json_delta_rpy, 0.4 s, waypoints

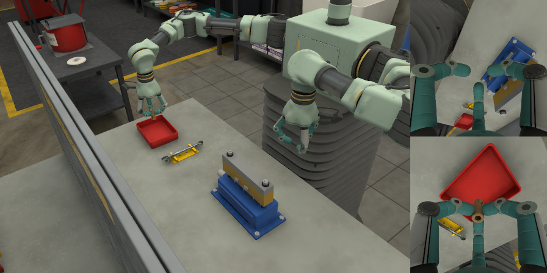R 520 -398 102, 0 0 -100, -96 -26 0, 13, tips 0 -16 132, 13 7 131, -12 7 132. L 318 147 189, 0 0 -100, 51 86 0, 29, tips 0 23 132, 19 -11 133, -19 -11 132. Base. Camera 893 621 777, -40 -69 -60, -83 55 -7

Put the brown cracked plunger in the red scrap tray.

{"right": {"position": {"x": -1.0, "y": 1.1, "z": -19.0}, "rotation": {"roll": -0.1, "pitch": 0.0, "yaw": 0.5}, "grip": 0.00, "thumb": {"thumb_x": 0.0, "thumb_y": 3.2, "thumb_z": -2.0}, "index": {"index_x": -4.3, "index_y": -3.0, "index_z": -3.1}, "middle": {"middle_x": 5.0, "middle_y": -2.2, "middle_z": -3.0}}, "left": {"position": {"x": 0.1, "y": 0.4, "z": 0.0}, "rotation": {"roll": 0.3, "pitch": 0.1, "yaw": 0.1}, "thumb": {"thumb_x": 0.0, "thumb_y": -0.1, "thumb_z": 0.0}, "index": {"index_x": 0.2, "index_y": -0.2, "index_z": 0.1}, "middle": {"middle_x": -0.2, "middle_y": -0.2, "middle_z": 0.1}}, "base": {"forward": 0.1, "left": 0.1, "turn_left": 0.0}}
